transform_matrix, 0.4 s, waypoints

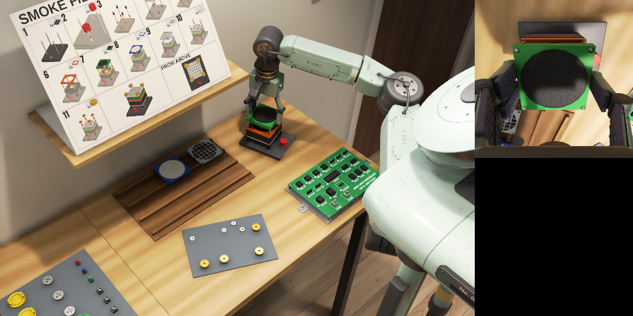R 765 -94 110, 0 -1 -100, -93 -36 0, 79. Base. Camera -129 732 1164, 54 -44 -71, -62 -78 1
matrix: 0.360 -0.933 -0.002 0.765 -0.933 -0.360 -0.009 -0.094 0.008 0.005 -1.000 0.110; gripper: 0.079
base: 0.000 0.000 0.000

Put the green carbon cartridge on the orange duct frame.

matrix: 0.360 -0.933 -0.002 0.765 -0.933 -0.360 -0.008 -0.094 0.007 0.005 -1.000 0.105; gripper: 0.070
